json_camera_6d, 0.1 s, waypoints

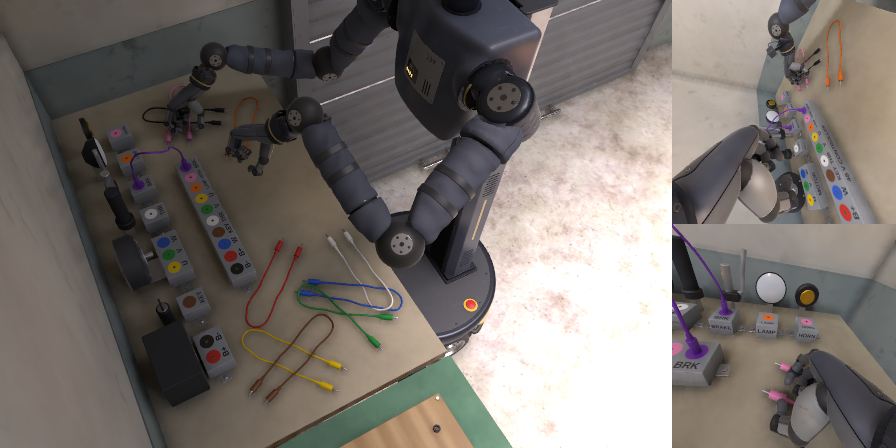R -407 -249 1636, 7 87 49, -99 13 -8, 11, tips 17 29 106, 17 66 108, 6 43 74, -10 41 66, -21 39 60. L -203 -122 1304, -41 79 45, 69 60 -42, 11, tips 17 -28 107, 18 -65 108, 6 -43 74, -10 -40 66, -21 -39 60. Base. Camera 1214, 0 -57 -82
{"right": {"position": [-0.407, -0.249, 1.636], "rotation": [0.136, 0.474, -0.870, -0.988, 0.127, -0.085], "gripper": 0.011, "thumb": [0.017, 0.029, 0.106], "index": [0.017, 0.066, 0.108], "middle": [0.006, 0.043, 0.074], "ring": [-0.010, 0.041, 0.066], "little": [-0.021, 0.039, 0.060]}, "left": {"position": [-0.203, -0.122, 1.304], "rotation": [0.600, -0.140, 0.788, 0.687, 0.595, -0.417], "gripper": 0.011, "thumb": [0.017, -0.028, 0.107], "index": [0.018, -0.065, 0.108], "middle": [0.006, -0.043, 0.074], "ring": [-0.010, -0.040, 0.066], "little": [-0.021, -0.039, 0.060]}, "base": [0.000, 0.000, 0.000]}

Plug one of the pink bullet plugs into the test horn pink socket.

{"right": {"position": [-0.407, -0.239, 1.647], "rotation": [0.131, 0.476, -0.869, -0.989, 0.122, -0.082], "gripper": 0.011, "thumb": [0.017, 0.029, 0.107], "index": [0.017, 0.066, 0.108], "middle": [0.006, 0.043, 0.074], "ring": [-0.010, 0.040, 0.065], "little": [-0.021, 0.039, 0.060]}, "left": {"position": [-0.203, -0.122, 1.304], "rotation": [0.594, -0.145, 0.791, 0.694, 0.590, -0.413], "gripper": 0.011, "thumb": [0.017, -0.028, 0.107], "index": [0.017, -0.065, 0.108], "middle": [0.006, -0.044, 0.074], "ring": [-0.010, -0.040, 0.066], "little": [-0.021, -0.039, 0.060]}, "base": [0.000, 0.000, 0.000]}
